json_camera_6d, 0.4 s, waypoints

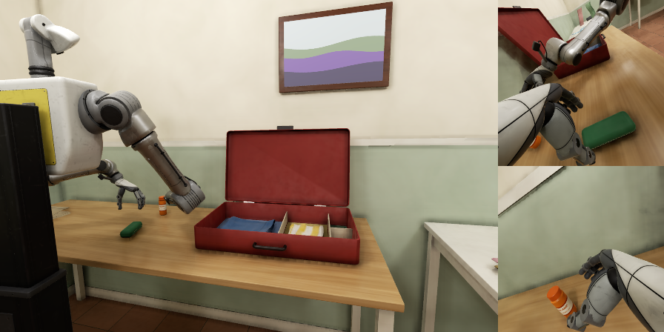R -437 173 1536, -76 43 49, 48 -13 87, 79, tips 11 4 134, 25 99 135, 7 99 136, -11 99 131. L -606 207 1357, 3 100 3, -100 3 -9, 84, tips 10 -1 134, 24 -101 136, 7 -101 135, -11 -102 132. Base. Camera 509, -2 -99 -14
{"right": {"position": [-0.437, 0.173, 1.536], "rotation": [-0.440, -0.891, 0.112, 0.484, -0.130, 0.865], "gripper": 0.079, "thumb": [0.011, 0.004, 0.134], "index": [0.025, 0.099, 0.135], "middle": [0.007, 0.099, 0.136], "ring": [-0.011, 0.099, 0.131]}, "left": {"position": [-0.606, 0.207, 1.357], "rotation": [0.088, 0.028, -0.996, -0.996, 0.032, -0.087], "gripper": 0.084, "thumb": [0.010, -0.001, 0.134], "index": [0.024, -0.101, 0.136], "middle": [0.007, -0.101, 0.135], "ring": [-0.011, -0.102, 0.132]}, "base": [0.000, 0.000, 0.000]}

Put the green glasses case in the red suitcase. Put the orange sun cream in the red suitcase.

{"right": {"position": [-0.472, 0.197, 1.577], "rotation": [-0.392, -0.917, 0.079, 0.485, -0.132, 0.865], "gripper": 0.079, "thumb": [0.011, 0.004, 0.134], "index": [0.025, 0.100, 0.135], "middle": [0.007, 0.099, 0.136], "ring": [-0.011, 0.099, 0.131]}, "left": {"position": [-0.591, 0.257, 1.360], "rotation": [-0.010, 0.019, -1.000, -1.000, 0.019, 0.010], "gripper": 0.084, "thumb": [0.011, -0.001, 0.134], "index": [0.024, -0.101, 0.136], "middle": [0.007, -0.101, 0.135], "ring": [-0.012, -0.102, 0.132]}, "base": [0.000, 0.000, 0.001]}
